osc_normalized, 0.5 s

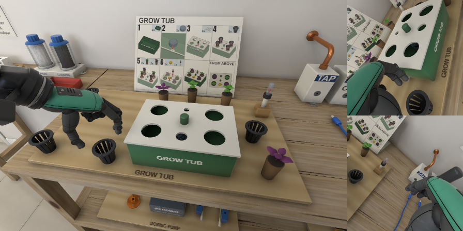R 398 -329 292, 0 0 -100, 100 0 0, 96, tips 15 -12 123, 21 106 124, 4 106 125, -13 107 122, -28 104 102. L 431 212 107, 3 -2 -100, -64 77 -3, 68, tips 15 -5 124, 24 -88 125, 6 -88 126, -10 -40 66, -21 -39 59. Base. Head 6 29. Camera 173 9 390, 77 9 -63, 10 -100 -2

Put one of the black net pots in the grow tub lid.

[0.000, 0.000, 0.000, 0.000, 0.000, 0.000, -1.00, 0.000, 0.000, 0.000, 0.000, 0.000, 0.000, 0.000, 0.000, 0.000, 0.000, 0.000, 0.000, 0.000, 0.000, 0.000, 0.007, 0.015, -0.219, 0.000, 0.000, 0.000, -0.15, 0.000, -0.048, 0.000, 0.000, 0.039, 0.000, 0.000, 0.032, 0.000, 0.000, 0.000, 0.000, 0.000, 0.000, 0.000, 0.000, 0.000, 0.000, 0.000, 0.000]
